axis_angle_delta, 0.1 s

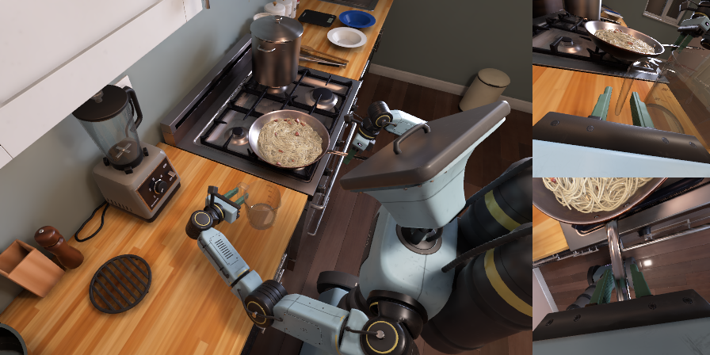R 234 -399 994, 25 22 -94, -5 -97 -24, 32. L 535 -92 977, -19 -93 -31, -98 18 4, 33. Camera 215 461 1879, 23 -57 -79, -92 -40 2

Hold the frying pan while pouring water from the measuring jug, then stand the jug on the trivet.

right position: 0.0 0.0 0.0; gripper: 0.0
left position: 0.0 0.0 0.0; rotation: 0.00 0.00 -1.00 0.1; gripper: 0.0
